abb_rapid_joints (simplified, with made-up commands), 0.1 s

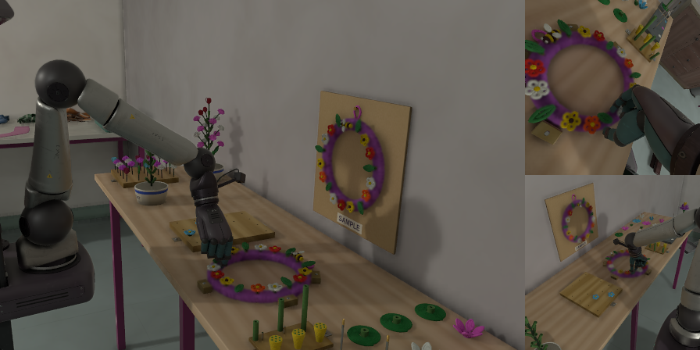R joints 71 19 54 112 -46 56 97, 406 -215 38, 1 23 -97, 0 -97 -23, 18, tips 13 23 124, 16 69 125, 7 43 69, -10 40 60, -22 39 54. Torso joints 467. Base. Camera -92 -1206 557, 51 82 -26, 85 -52 3
MoveAbsJ [71.3,18.7,54.0,112.5,-46.1,56.4,97.1], v10, fine, tool0;
g_MoveTo 18.0;
Set_thumb [13.3,23.0,124.1];
Set_index [15.7,69.0,124.8];
Set_middle [6.8,43.1,69.1];
Set_ring [-9.9,40.3,60.2];
Set_little [-21.7,39.2,54.5];
Set_torso [466.6];
Set_base [0.0,0.0,0.0];

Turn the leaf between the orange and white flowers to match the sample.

MoveAbsJ [68.2,16.4,53.2,115.9,-53.1,53.8,100.1], v150, fine, tool0;
g_MoveTo 19.5;
Set_thumb [15.0,24.8,124.1];
Set_index [14.8,71.9,125.2];
Set_middle [5.8,43.6,73.6];
Set_ring [-9.9,40.7,63.4];
Set_little [-21.1,39.8,57.1];
Set_base [-0.2,0.1,0.0];
